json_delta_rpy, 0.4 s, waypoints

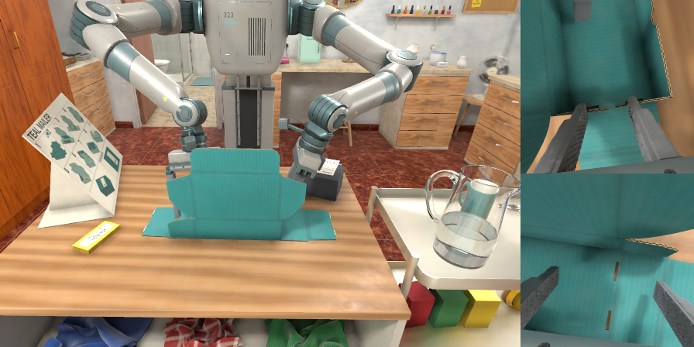R 670 -87 53, 26 9 -96, 1 -100 -9, 124. L 655 128 78, 1 -36 -93, -100 2 -2, 52. Base. Camera 1380 73 547, -88 -1 -47, -1 100 1

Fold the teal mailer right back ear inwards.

{"right": {"position": {"x": 10.9, "y": -45.2, "z": 23.2}, "rotation": {"roll": 28.5, "pitch": 5.1, "yaw": 2.3}, "grip": 0.45}, "left": {"position": {"x": -0.1, "y": -0.3, "z": -13.9}, "rotation": {"roll": 0.9, "pitch": 0.8, "yaw": 0.0}, "grip": 0.42}}
